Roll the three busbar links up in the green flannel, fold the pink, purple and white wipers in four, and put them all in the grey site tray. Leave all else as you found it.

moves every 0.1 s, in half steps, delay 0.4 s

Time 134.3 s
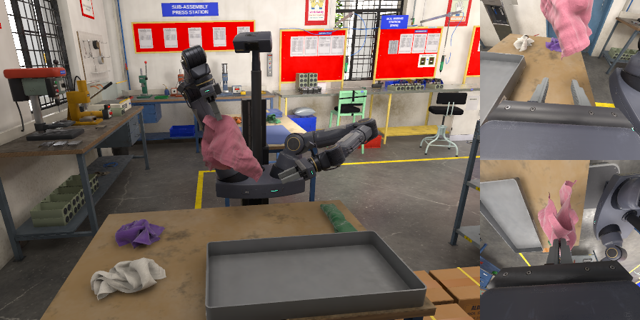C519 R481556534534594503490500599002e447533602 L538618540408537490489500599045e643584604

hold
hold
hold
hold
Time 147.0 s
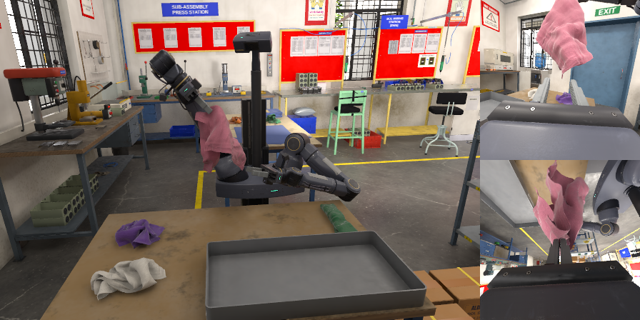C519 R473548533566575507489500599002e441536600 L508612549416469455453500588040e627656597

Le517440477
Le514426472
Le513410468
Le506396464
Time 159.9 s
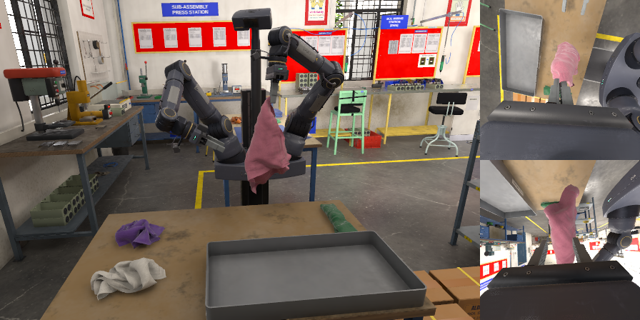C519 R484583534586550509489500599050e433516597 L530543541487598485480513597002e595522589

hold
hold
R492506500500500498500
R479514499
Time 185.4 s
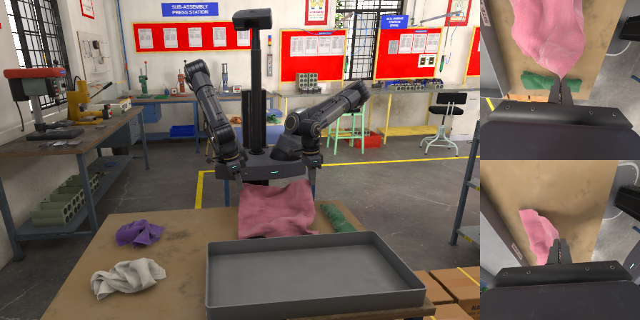C519 R500628538526597503490500599002e455515584 L572628546509600501489500599002e624541591

R495524532 L495526532
R498518525 L498518525e505510497
R498512517 L498512517
hold
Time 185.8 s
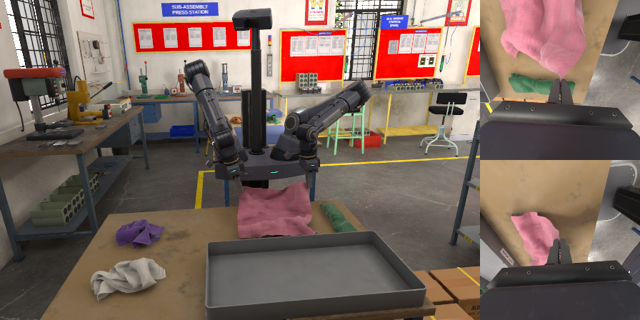C519 R499635547526597503490500599002e455516584 L571634555509600501489500599002e625541591

R499502504 L499500504
hold
hold
hold
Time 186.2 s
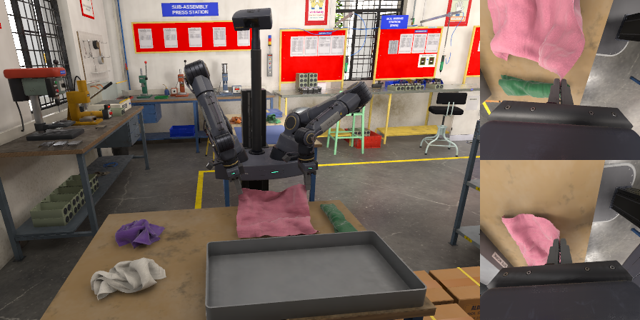C519 R498639551526597503490500599002e456516582 L570639560509600501489500599002e626543591

hold
R498502509 L500502508
R496506515 L502508516
R492512525 L504514526
R489516531 L504516534
R490518535 L501518537
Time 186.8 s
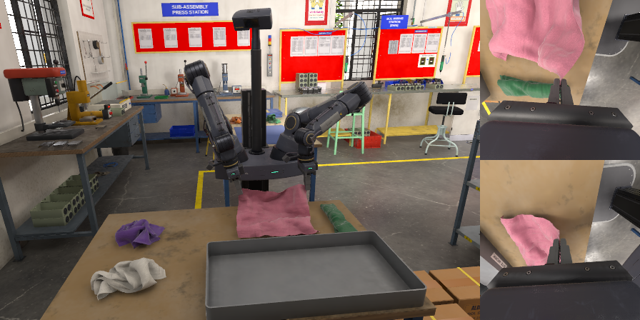C519 R498639552526597503490500599002e456516582 L570639560509600501489500599002e626543591

R490518535 L498518535
R492518535 L498518535
R495516532 L498514533e506508499
R497514532 L497514532
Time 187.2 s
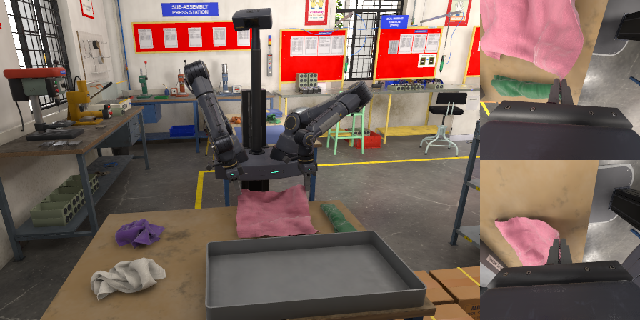C519 R497642556526597503490500599002e455516582 L571641564509600501489500599002e627543592

R497512530 L497512530
R495510524 L497510523
R496506519 L496506517
L498504511
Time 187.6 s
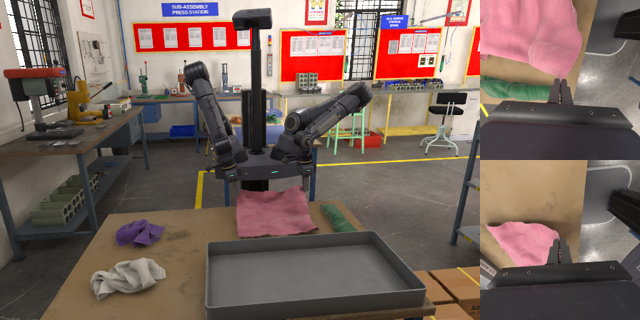C519 R495645563526597503490500599002e455517581 L571645571509600501489500599002e627543592

hold
hold
hold
hold
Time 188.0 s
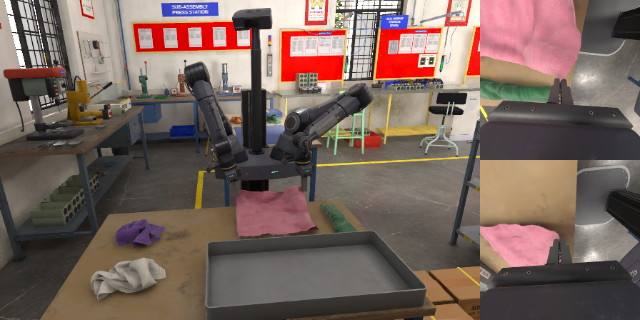C519 R495648567526597503490500599002e456518580 L570647576509600501489500599002e627544591

R499496494 L499494494
R497490486 L501488485
R496482474502498501500 L502480475502500501500
R495476464504498501500 L504476464504500501500
R497474455506500501500e483502504 L504474456506500501500
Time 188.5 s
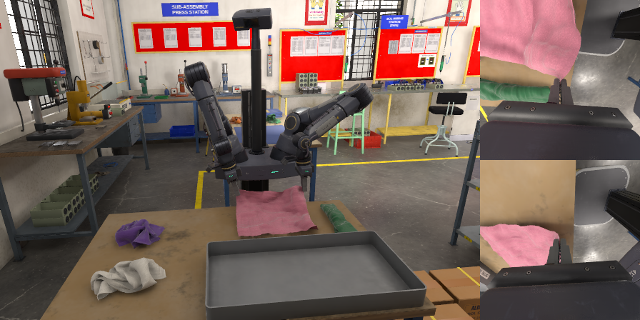C519 R495648568526597503490500599002e456518580 L570648576509600501489500599002e627544591

R496474450508500500500 L503474452508502500500
R496476448508500500500 L504478450508502500500e499514488
R498482451508500500500 L505484452508500500500e500518484
R503492454509500502500 L507492453508500500500e497522480
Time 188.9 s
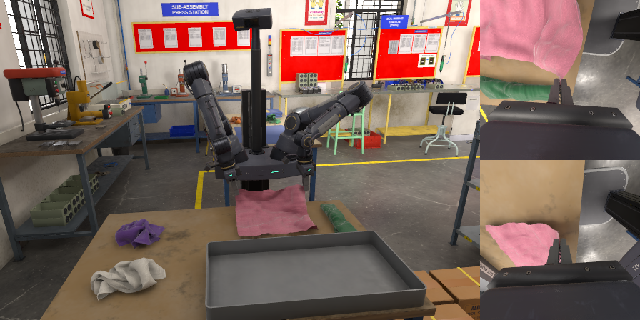C519 R494644562525597505489498599002e455517582 L571644570508600504489497599002e627543592

R506500455509500502500 L506498455509500502500
R505506453511500502500 L505504453511500502500
R505508453513500501500 L505508453513500501500
R505510452515500503500 L505510452515500501500
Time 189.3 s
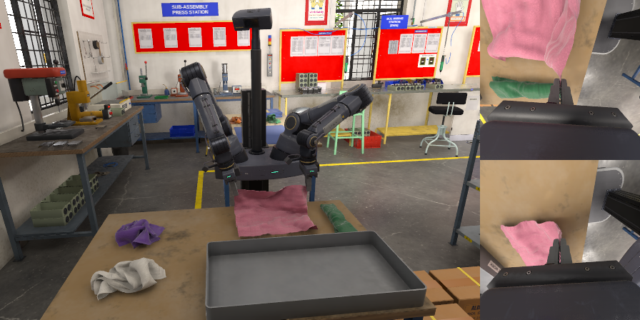C519 R494640551525596511489491599002e452518581 L572640560508599510489491599002e627545590

R505512453515500503500 L505512453515500501500
R504514456515500501500 L506514455515500503500
R504516458515500501500 L505516460515500503500
R505516460515500501500 L505516460515500501500e479546464
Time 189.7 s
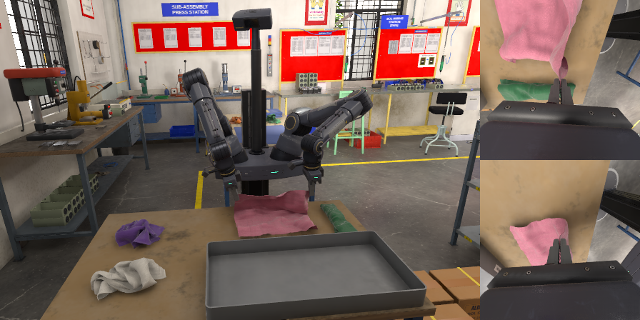C519 R495641541524595519489483598002e455524574 L573641550507598518489483598002e625550585

R505518462513500503500 L503518462513500501500
R502522465513500503500 L504522464513500501500
R504526466513500501500 L504524466513500501500
R503528468513500501500 L505528468513500501500
